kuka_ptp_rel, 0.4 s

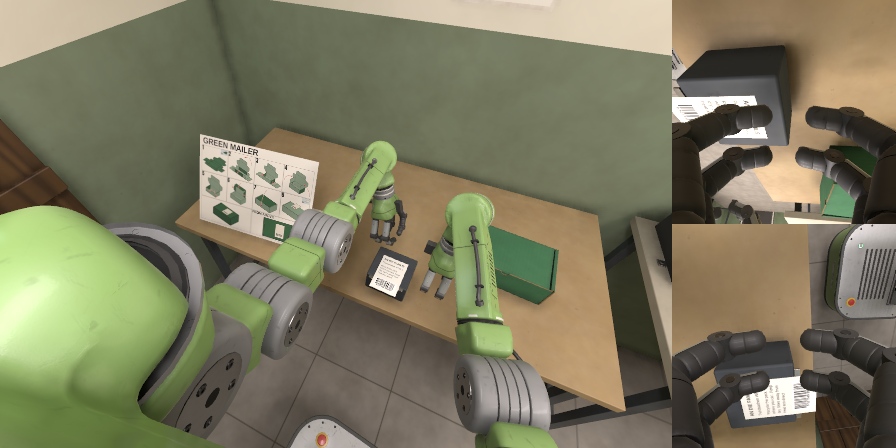R joints -23 18 44 42 54 -138 -105, 542 10 140, -8 0 -100, -100 -2 8, 24, tips 18 -20 130, 18 20 130, -18 20 131, -18 -20 131. L joints 5 42 20 28 61 -122 -145, 636 168 120, -11 -34 -93, 99 -8 -9, 23, tips 18 23 131, 18 -16 131, -18 -17 131, -18 17 131. Torso joints 755. Base. Camera 100 41 817, 55 33 -77, 51 -86 0

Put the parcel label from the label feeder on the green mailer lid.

R: PTP_REL {A1 0.32, A2 0.33, A3 -0.42, A4 -0.10, A5 -0.04, A6 0.24, A7 -0.47}
L: PTP_REL {A1 -0.23, A2 0.80, A3 -0.81, A4 -0.39, A5 -0.44, A6 0.57, A7 -0.21}
L: GRIP(8.0)
L: SET_thumb({thumb_x 0.0, thumb_y -6.4, thumb_z 0.1})
L: SET_index({index_x 0.0, index_y 5.8, index_z 0.0})
L: SET_middle({middle_x 0.0, middle_y 5.9, middle_z 0.0})
L: SET_ring({ring_x 0.0, ring_y -5.8, ring_z 0.0})
SET_base({forward -68.8, left 58.8, turn_left -0.01})
